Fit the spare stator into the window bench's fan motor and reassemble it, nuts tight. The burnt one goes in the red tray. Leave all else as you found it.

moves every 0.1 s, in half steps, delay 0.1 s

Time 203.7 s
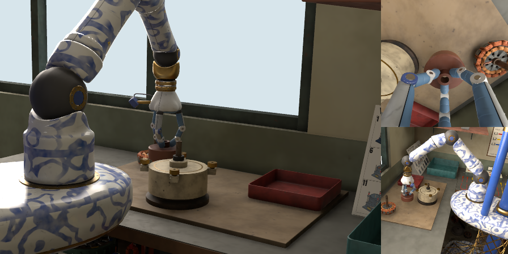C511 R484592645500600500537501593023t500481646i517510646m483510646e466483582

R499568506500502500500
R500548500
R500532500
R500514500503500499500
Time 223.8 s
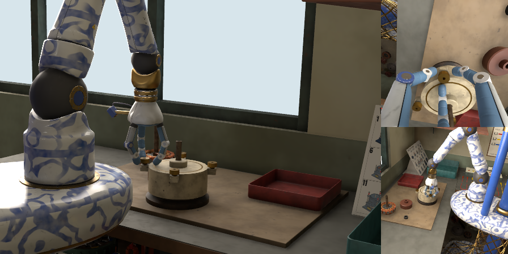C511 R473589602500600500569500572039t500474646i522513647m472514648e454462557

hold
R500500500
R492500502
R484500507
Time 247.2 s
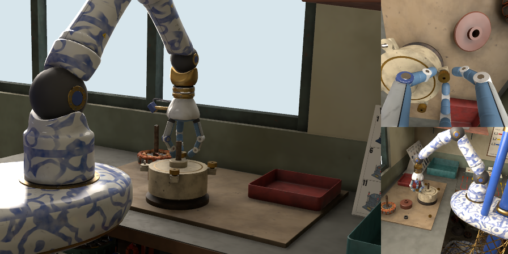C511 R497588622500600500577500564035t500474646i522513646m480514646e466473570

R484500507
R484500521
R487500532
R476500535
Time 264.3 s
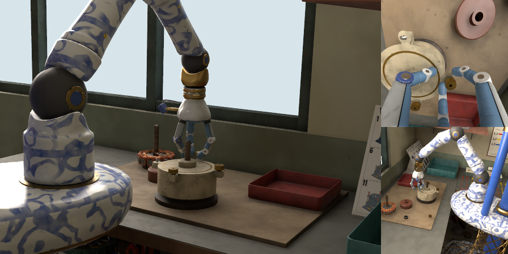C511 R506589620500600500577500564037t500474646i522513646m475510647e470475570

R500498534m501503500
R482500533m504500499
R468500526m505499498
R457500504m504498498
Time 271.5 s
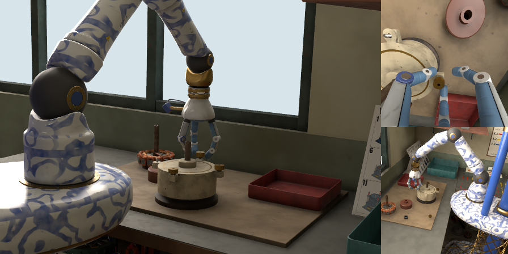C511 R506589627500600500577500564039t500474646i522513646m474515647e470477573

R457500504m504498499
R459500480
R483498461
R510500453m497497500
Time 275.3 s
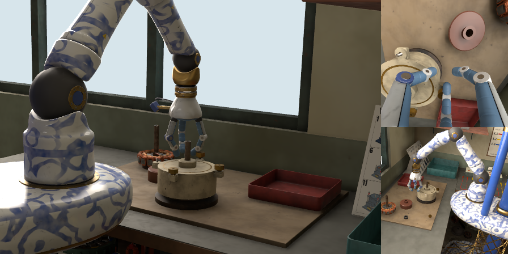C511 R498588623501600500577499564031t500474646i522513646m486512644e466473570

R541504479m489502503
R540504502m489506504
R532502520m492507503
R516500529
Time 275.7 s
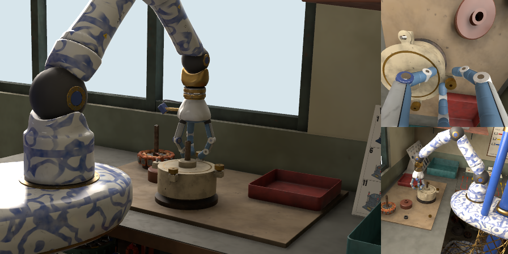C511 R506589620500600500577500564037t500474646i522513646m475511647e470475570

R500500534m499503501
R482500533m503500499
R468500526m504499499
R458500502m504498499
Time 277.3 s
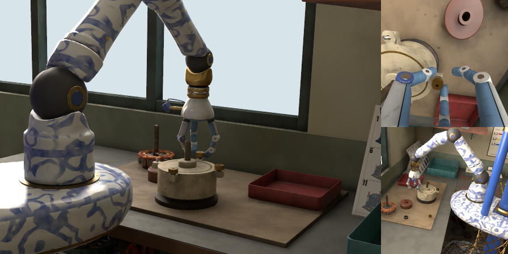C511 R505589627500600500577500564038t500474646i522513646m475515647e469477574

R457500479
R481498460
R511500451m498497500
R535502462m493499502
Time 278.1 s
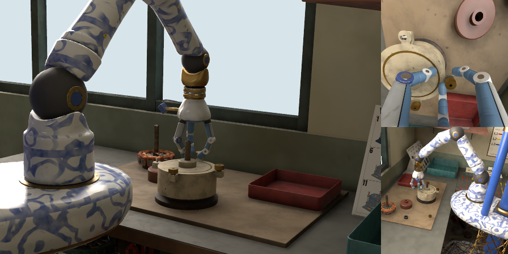C511 R506589620500600500577500564037t500474646i522513646m475510647e470475570

R524500497m500503500
R515500494m504500499
Rm505499499
hold
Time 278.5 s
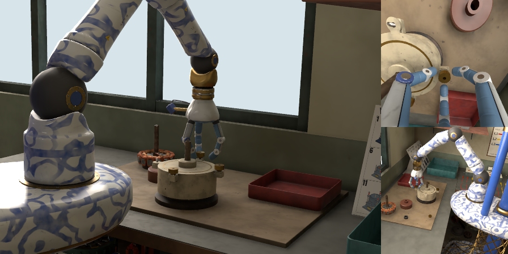C511 R510589621500600500577500564038t500474646i522513646m475514647e471476570

R501498498
hold
hold
R500502500t500504501i497498501m505497500
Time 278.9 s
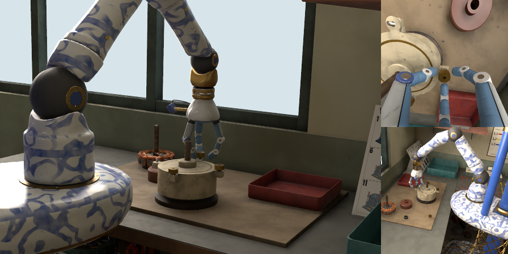C511 R510589621500600500577500564036t500474646i522513646m477513647e471476570

R501504498500498500500
R501504498500496500500t500505500i496498500m505497500
R500500500500494500500t500506500i495497500m505497500
R500500500500492500500t500506500i495497500m505497500
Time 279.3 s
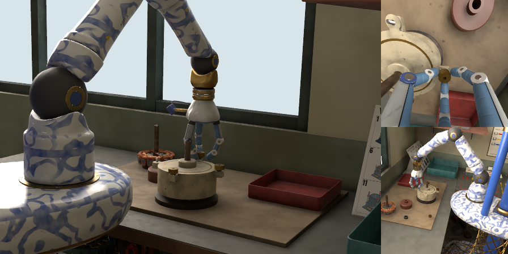C511 R510589621500600500575500566025t500479647i518511647m483510647e472476570

R500500500500482500500t500501500i498498500m505497500
R503500499500446500500i500499499m505497499
R503500499500408500500m505497499
R500500500500390500500t500506498i493496497m504498498
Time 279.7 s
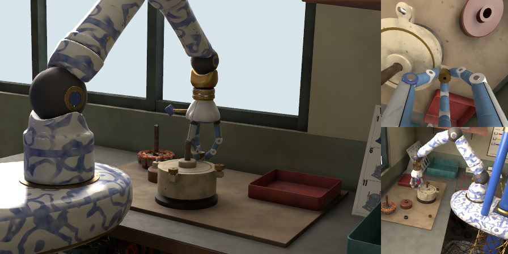C511 R510589621500600500546500589021t500480647i519511647m488507647e474476568

R500500500500386500500t500511496i485492494m509495495
R501500498500386500500t500515494i481488490m515491490
R501498498500386500500i481487489m517490489
R501498498500384500500
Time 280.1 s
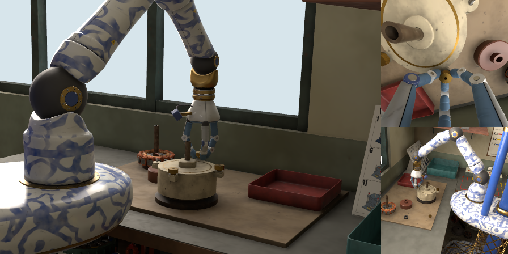C511 R510589621500600500465500594018t500484646i516512647m488507646e479477564

R502500496498384499500
R503500495498386499500i482485489m516491490
R503498495500386500500t500511494
R503498495500386500500
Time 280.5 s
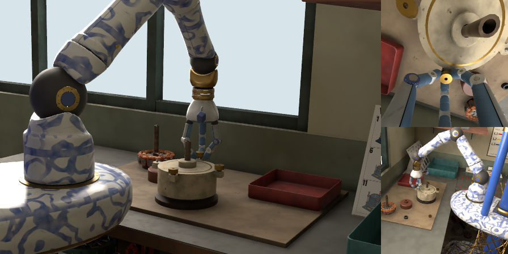C511 R510589621500600500407500537018t500484646i516513647m487508647e485479560

R504498493500386500500e535516474
R506500494498386499500
R508500493498396499500
R507500495500434500500t500510495i485483489m519492489
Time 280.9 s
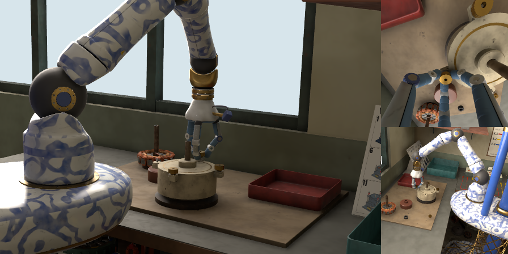C511 R509589621500600500410500457018t500484646i514513647m486507647e492482556

R508500493500474500500
Ri487482490
hold
R507500495t499508496i490487493m516495492
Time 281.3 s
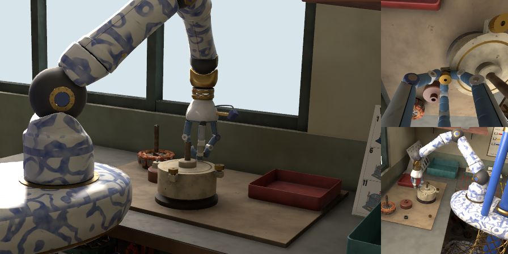C511 R509589621499600500416499446018t500484646i514513647m485507647e493483555

R505500496499504497500t500503499i496496498m505498498
R499500497t500499500i500501500m499500500
R499500497500508500500t500499500i501501500m499500500
R501500498500518500500t500498500i502500500m499501500
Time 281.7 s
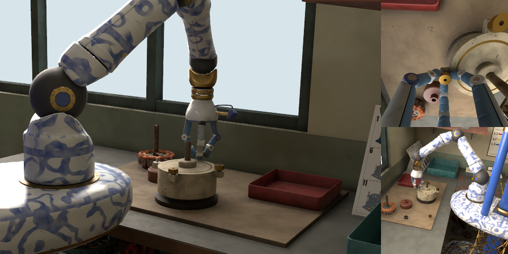C511 R509589621500600500414500449022t500482646i514514647m483508648e492482555

R501498498500556500500t500498500i502501500m499501500
R498496499500598500500t500495500i505501500m496503499
R497496501500618500500i505499500m496504499
R500496500499614502500t500497500i504498500m497503499
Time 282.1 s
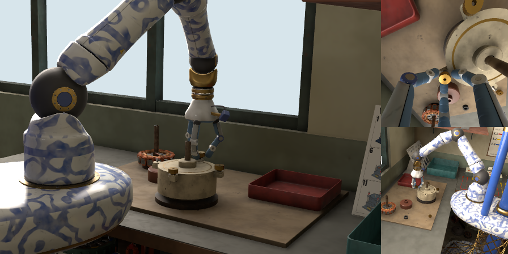C511 R509589621500600500400500506030t500478646i518515647m480511647e487479558

R500498500499574502500t500498500m499501500
R500498500500530500500i501499500
Ri501499500
hold
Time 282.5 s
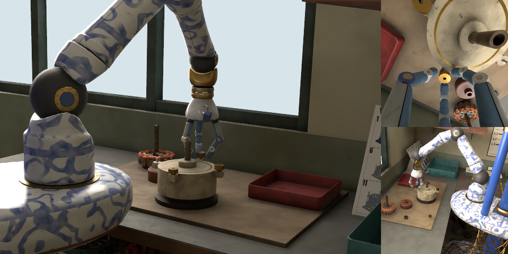C511 R509588621500600500408500538033t500476646i521512647m479512647e485478560

Rt500502500i497498500m503499500
R498500499500498500500t500504500i495497500m505497500
Rt500504500m505497500
R498500499500496500500t500504501i495497500m505497500
R500500500500494500500t500504500i495497499m505497499
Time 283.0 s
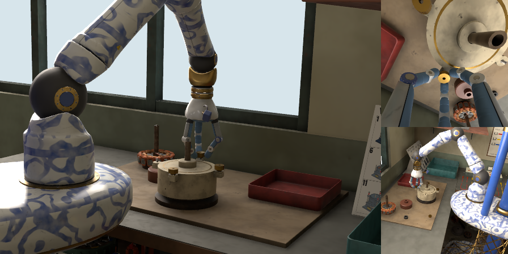C511 R509588621500600500407500537023t500480647i516510647m483509647e485478560

R500500500500490500500t500501500i497498500m501500500
R500500500500480500500t500505497i493496496m507496496
R500498500500444500500t500510495i487492493m513493493
R500496500500406500500t500512494i486491491m515491491
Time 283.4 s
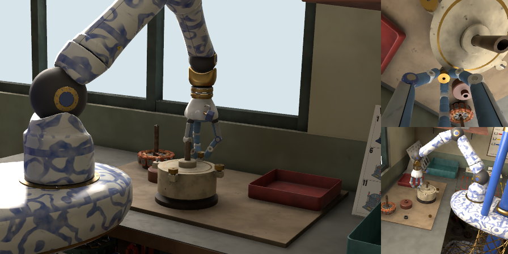C511 R509588621500600500401500517019t500481646i514508647m485509647e486479559

R502492501500386500500t500510495i488493493m513493493
R500492500500390500500t500511495i487492492m514492492
R500494500500428500500t500512495i485491492m515491492
Ri484491491m516490491
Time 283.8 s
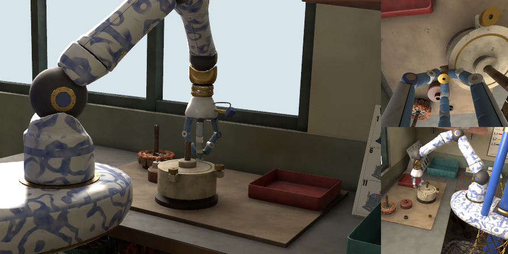C511 R509587621500600500415500448019t500482646i514508646m485509646e491481555

R500498500t500512494
hold
R500500500500500500500
R500500500
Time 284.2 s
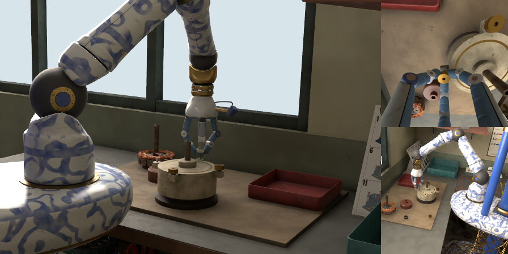C511 R509587621500600500416500446018t500482646i514508646m485508646e491481555

R500494500500502500500
R497482501500506500500
R486478508500528500500
R471486519500562500500
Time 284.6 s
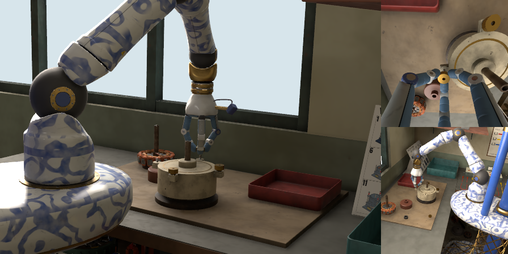C511 R508584622500600500411500454018t500482646i514508646m485508646e490480555

R452496528500588500500
R434508532500602500500
R420516533500610500500
R412522531500612500500
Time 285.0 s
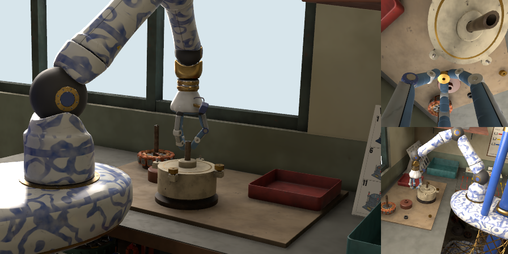C511 R495585628500600500403500523018t500482646i514508646m485508646e480477563

R405528527500614500500
R403532519500614500500
R405536511502612501500
R406540505502612501500
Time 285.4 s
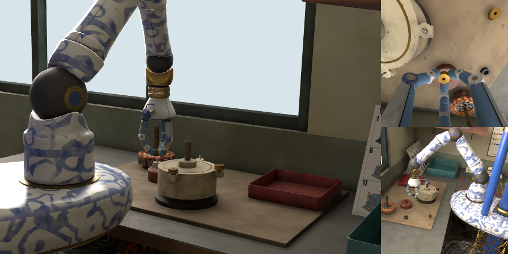C511 R475592632500600500451500587018t500482646i514508646m485508646e467475573

R411546499500612500500
R416554495500614500500
R431558492500598500500
R456558492502572501500
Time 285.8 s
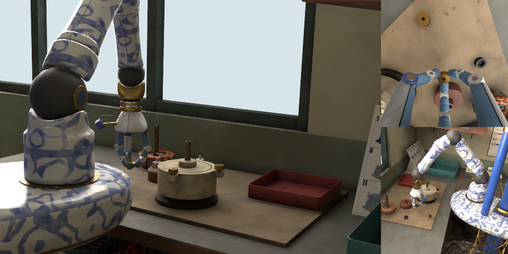C511 R458603632501600500527500596018t500482646i514508646m485508646e453477582

R481550494502542501500
R493540496499518502500
R496524498499504502500
hold
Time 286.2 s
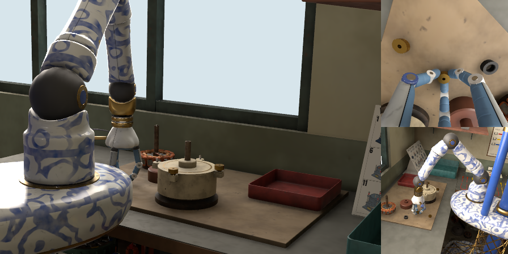C511 R455612631500600499545501589018t500482646i514508646m485508646e451482587

R500502500i486490491
hold
hold
R500500500500500500500t500507497i493495496m508495496
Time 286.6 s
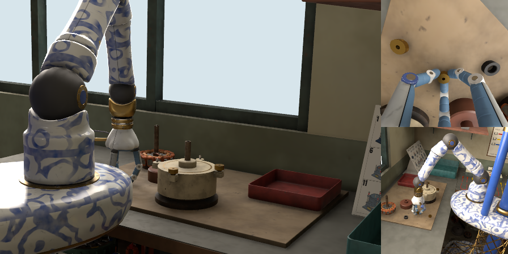C511 R455612631500600500545500589018t500482646i514508646m485508646e451482587

R500500500500502500500t500501500i500501500m500500501
Rt500499500i500501500m499501500
R500498500500502500500t500499500i501501500m498501500
R500496500t500498500i501501500m498501500
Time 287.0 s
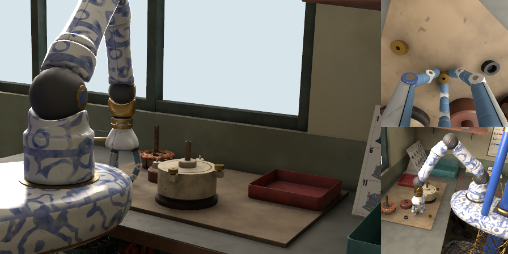C511 R455612631500600500547500589022t500480646i515509646m483509646e451481587

R500490500500504500500t500498500i502501500m498501500
R500474500500510500500t500495500i506503500m495503500
R504458497500520500500t500496500
R514442492500540500500
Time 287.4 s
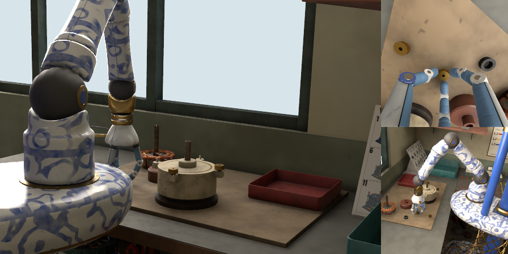C511 R455607631500600500553500585032t500475647i520511646m479511646e450478584

R528428483500560500500
R543420476500572500500
R556420469500574500500
R564422462500576500500
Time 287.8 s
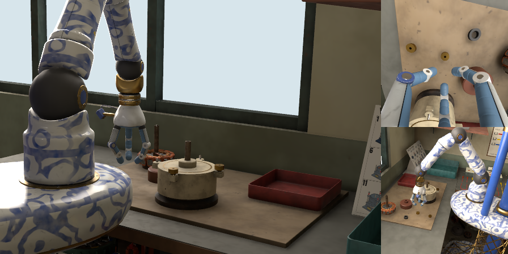C511 R464591626500600501587500550035t500475647i522512646m478512647e448469573

R569426458498576499500
R574432457498576499500
R578440454498576499500
R582448451498576499500
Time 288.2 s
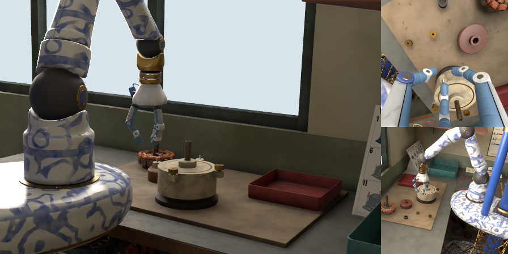C511 R479576617500600501600500496035t500475647i522512646m478512647e448463562

R584454451498574499500
R587462450500574500500
R589472446500576500500
R593486444498576499500
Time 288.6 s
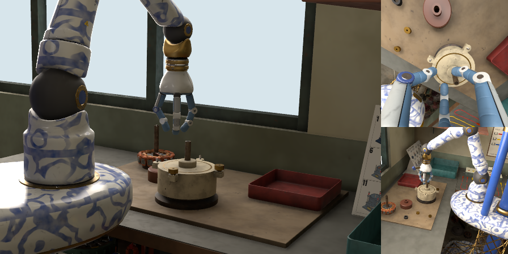C511 R497568606499600501582501443035t500475646i522512646m478512647e450461557

R592502446498574499500
R586522452498574499500
R578540454498576499500
R558554466498572499500
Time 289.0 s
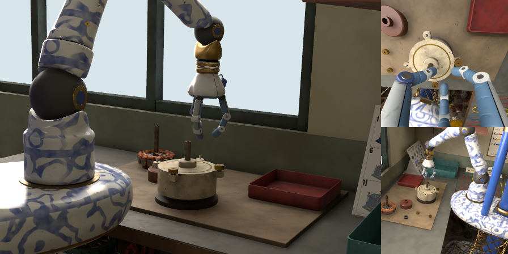C511 R515572595499600500540500408035t500475646i522512646m478512647e457465561

R538558477501564498500
R517548489501542498500
R507536495501522498500
R501520498
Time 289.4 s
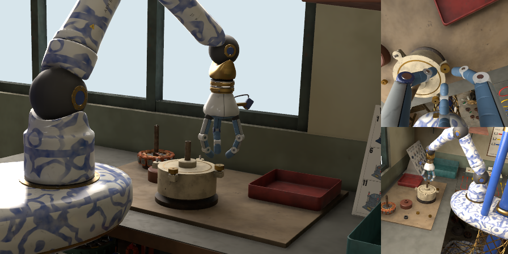C511 R520582592499600500507500400035t500475646i522512646m478512647e462469567

hold
R500500500
hold
hold
R500506500
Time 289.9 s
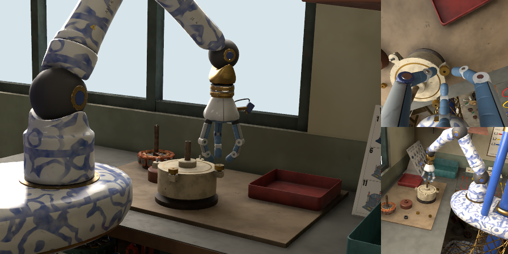C511 R520583592500600500507500400035t500475646i522512646m478512647e462469567

R500514500
R500522500
R501524498
R501520498
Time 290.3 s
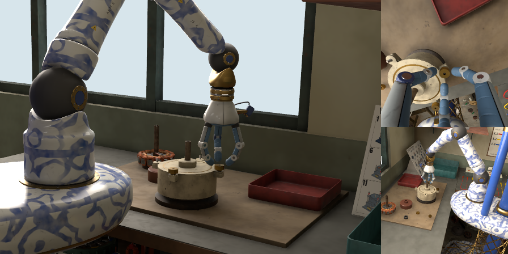C511 R520587592500600500507500400035t500475646i522512646m478512647e464471569

R500514500
hold
hold
R500500500
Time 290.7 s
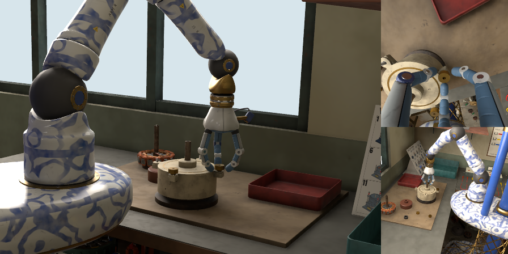C511 R520589592500600500507500400035t500475646i522512646m478512647e465472569

hold
Rt500503500i498499500m502499500
Rt500505500i496498500m504498500
R502500501500498500500t500505500m504498500
R502500501500496500500t500505500i496498500m504498500
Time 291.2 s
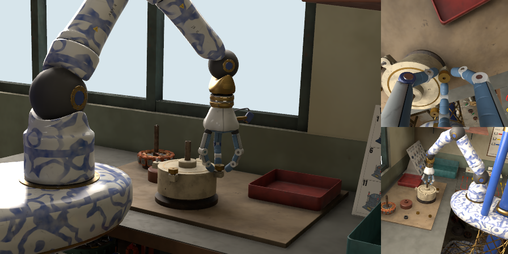C511 R521589592500600500507500400027t500479646i519511646m481511647e465472569

R500500500500494500500t500505500i496498500m504498500
R500500500500492500500t500505500i496498500m504498500
R501500498500488500500t500499500i496497500m504498500
R501500498500476500500t500503498i497498498m504498498
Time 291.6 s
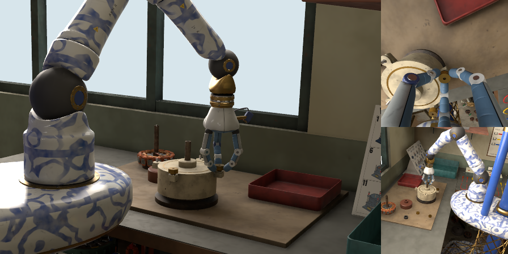C511 R521589592500600500514500401021t500481647i516509647m483509647e465472569

R501500498500464500500t500509496i491494495m510495495
R500500500500446500500t500514493i486491491m515493491
R500500500500426500500t500514493i485491491m517492491
R501498498500404500500t500513494
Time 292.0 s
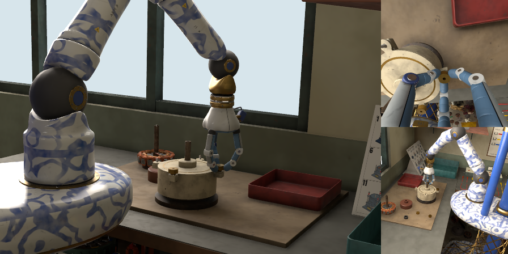C511 R521589592500600500550500414019t500483646i515509646m484508646e467471567

R501498498500388500500
R501498498500380500500
R501498498500378500500
R501498498500380500500
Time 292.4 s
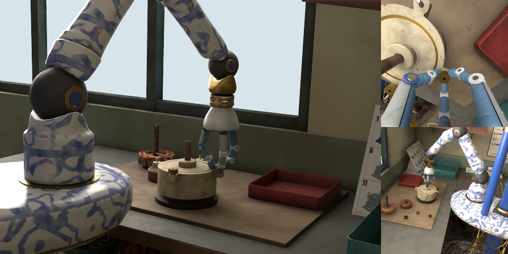C511 R520589592500600500598500480019t500483646i515508646m485508646e471470561

R501498498500388500500
R501498498500426500500
hold
hold
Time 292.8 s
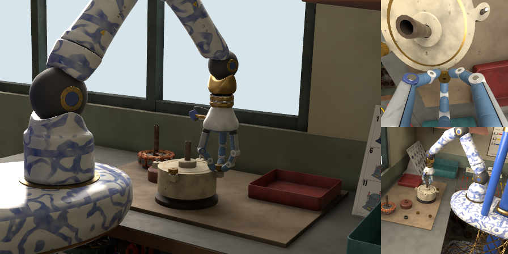C511 R520589592500600500594500534019t500483646i515508646m485508646e474470558

hold
R501498498500500500500t500507497i492495496m508496496
Rt500501500i499500500m501500500
Rt500499500i501500500m499500500
Rt500499500i501501500m499501500
R499496493t500498499i501501499m498501499
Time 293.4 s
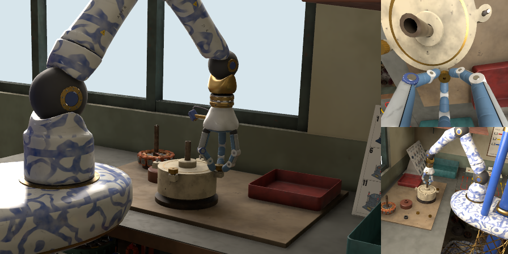C511 R521589592500600500594500535022t500481647i517509647m484509646e474470558

R494494485t500498499i501501499m497501499
R482496483t500494500i504503499m494503500
R471498482i502502499m495503501
R470498472
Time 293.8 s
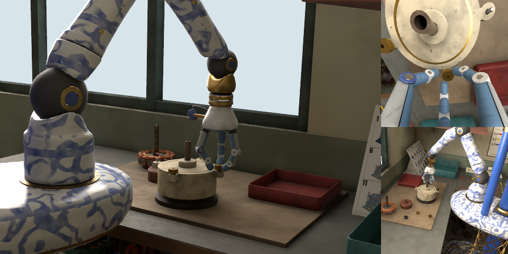C511 R518588590500600500594500534034t500476646i525515647m480511646e471468556

R478498461
R504500456i496498498m499501500
R528500461i495499498
R541502488
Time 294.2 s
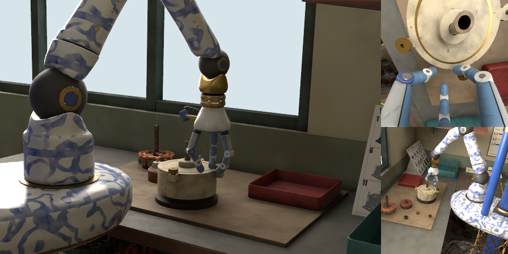C511 R516588582500600500594499535036t500474647i525510646m478512646e470466552

R541502516i497503500
R528500536i500504502
R510502540
R490502535i505503503
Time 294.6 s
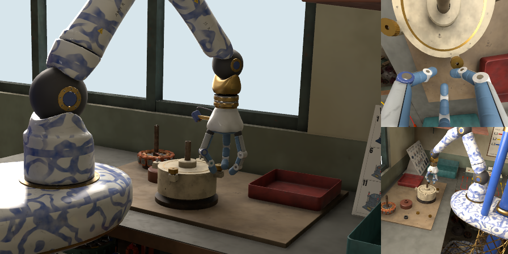C511 R523588585500600500594500534033t500474647i518513645m477513646e474469555

R477500526i505501502
R466498511i505500502
R463498493i503498501
R469500474i501496500
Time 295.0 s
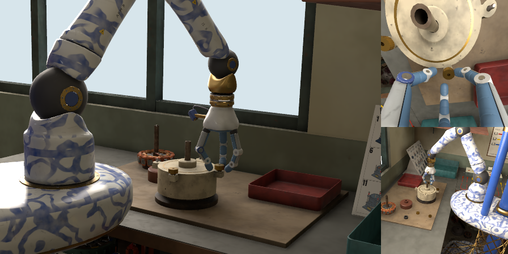C511 R518588590500600500594500534039t500474647i524518648m477513646e471468556

R480500462i498494499
R504500456i495494498
R529498464i494497498
R543500489i495500498
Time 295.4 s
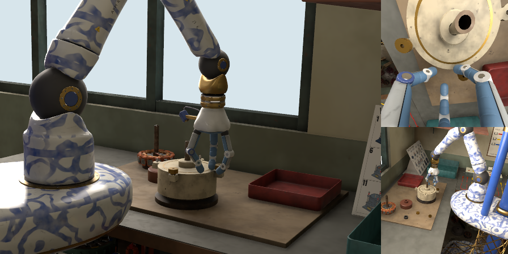C511 R516588582500600500594500534037t500474647i526509647m477513646e470466552

R544502515i497501499
R529502534i500504500
R510502540i503507502
R490500538i507508504
